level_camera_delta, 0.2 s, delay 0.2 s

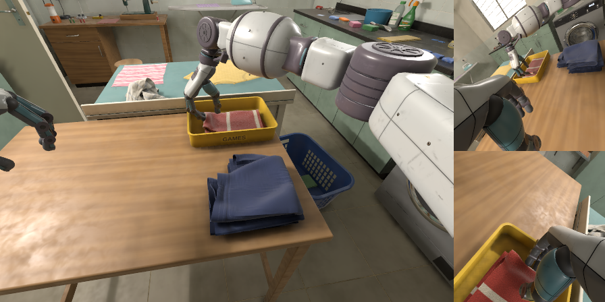R -64 393 648, 33 94 5, -93 34 -16, 36, tips 20 30 154, 30 86 155, 6 87 154. L -392 267 297, 6 100 7, -65 9 -76, 49, tips 21 -23 153, 30 -93 155, 5 -93 154. Base. Head -10 42. Camera 463, 0 67 74, 100 0 0

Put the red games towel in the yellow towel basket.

R480481496500500500498t500501500i500499500m500499500 L500500500500500500501t500501500i500500500m500500500 E500500
